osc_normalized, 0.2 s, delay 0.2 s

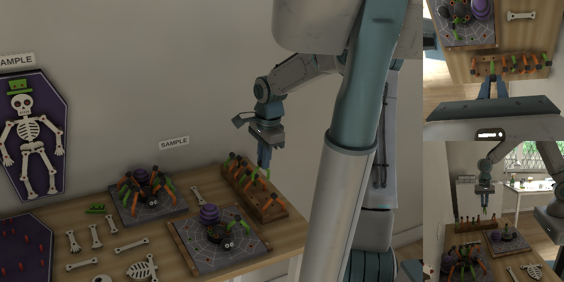R 545 20 152, 0 0 -100, 97 26 0, 13. Base. Camera -430 365 846, 83 -17 -52, -18 -98 2

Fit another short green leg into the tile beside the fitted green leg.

[-0.228, 0.229, -0.028, -0.006, -0.004, 0.106, 1.00, 0.000, 0.000, 0.000]
